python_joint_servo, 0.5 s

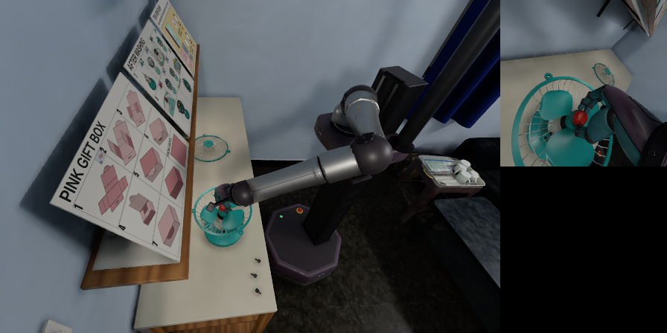R joints -51 82 -54 83 28 43 87, 580 41 179, 0 0 -100, 18 -98 0, 29, tips 15 23 124, 23 67 125, 7 66 125, -10 40 66, -21 39 59. Torso joints 896. Base. Camera 730 540 957, -30 -62 -73, -93 37 8
arm.servo_j([-0.886, 1.423, -0.939, 1.441, 0.484, 0.752, 1.524])
arm.gripper.move(0.029)
arm.move_thumb(0.015, 0.023, 0.124)
arm.move_index(0.023, 0.067, 0.125)
arm.move_middle(0.007, 0.066, 0.125)
arm.move_ring(-0.010, 0.040, 0.066)
arm.move_little(-0.021, 0.039, 0.059)
torso.move(0.896)
base.move(0.000, 0.000, 0.000)

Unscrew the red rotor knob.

arm.servo_j([-0.600, 1.119, -0.527, 1.784, 0.142, -0.144, 0.756])
arm.gripper.move(0.011)
arm.move_thumb(0.015, 0.039, 0.121)
arm.move_index(0.023, 0.061, 0.124)
arm.move_middle(0.006, 0.060, 0.123)
arm.move_ring(-0.010, 0.040, 0.061)
arm.move_little(-0.021, 0.041, 0.055)
